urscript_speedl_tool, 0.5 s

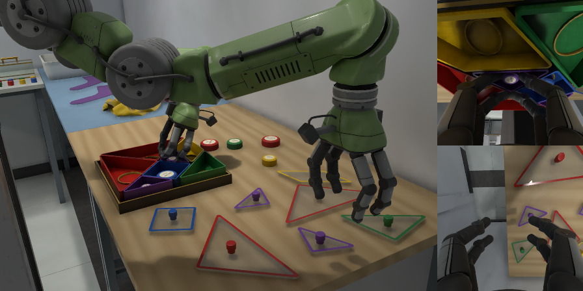R 183 309 540, 0 100 0, -46 0 89, 64, tips 18 -40 147, 18 40 147, -18 40 147, -18 -40 147. L -150 394 951, -41 89 -17, 37 0 -93, 25, tips 18 20 146, 18 -20 147, -18 -7 142, -18 6 142. Base. Camera 444, -2 36 93, 100 5 0

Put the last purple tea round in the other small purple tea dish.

speedl(in_tool([0.000, 0.000, 0.000, 0.00, 0.00, 0.00]), a=5) # right
rq_move(124) # right
set_thumb([0.000, 0.000, 0.000]) # right
set_index([0.000, 0.000, 0.000]) # right
set_middle([0.000, 0.000, 0.000]) # right
set_ring([0.000, 0.000, 0.000]) # right
speedl(in_tool([0.000, 0.000, 0.000, 0.00, 0.00, 0.00]), a=5) # left
rq_move(198) # left
set_thumb([0.000, 0.027, 0.009]) # left
set_index([0.000, -0.039, 0.012]) # left
set_middle([0.000, -0.010, 0.002]) # left
set_ring([0.000, 0.010, 0.002]) # left
set_base([0.000, 0.000, 0.000])
